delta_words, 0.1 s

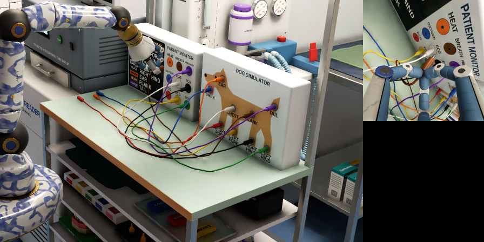R -50 657 1920, 47 77 42, 87 -34 -36, 4, tips 0 -11 133, 9 5 131, -7 6 134. Base. Camera 842, 2 40 92, 100 -5 0

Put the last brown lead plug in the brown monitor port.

R right 19 down 4 away 10 tipaway 1 cw 9 tipright 1 close 3t500501499i500500500m502497498 B500500500
